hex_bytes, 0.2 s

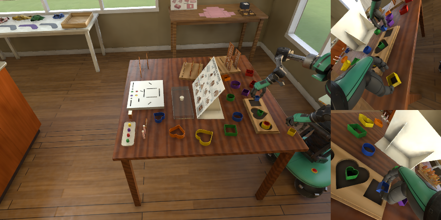R 646 955 1155, 0 100 -2, -100 0 0, 25, tips 15 27 124, 24 66 125, 6 67 125, -10 43 56, -22 42 51. L 793 967 868, 0 100 1, 70 1 -72, 52, tips 15 -13 125, 24 -80 125, 6 -81 125, -10 -40 66, -21 -39 59. Base. Camera 1033, -2 68 73, 100 3 0

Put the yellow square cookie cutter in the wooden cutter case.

800800800800800800E4E81280A7F6800800800800800800800800800800800800800800800800800800738800800800800800800800800800800800800800800800800800800
